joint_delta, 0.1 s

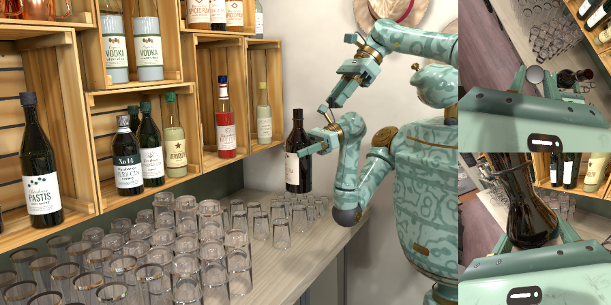R joints 52 -11 -16 138 103 143 125, 493 -159 377, 97 -4 -24, -3 -100 1, 78. L joints 153 9 -95 80 -107 105 -146, 453 -11 530, 68 -6 -74, -8 -100 1, 33. Torso joints 364. Camera 1080 865 630, -34 -92 -21, -93 36 -6

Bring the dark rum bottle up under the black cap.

R489480413501489512542490 L499502501504499499503493 T501
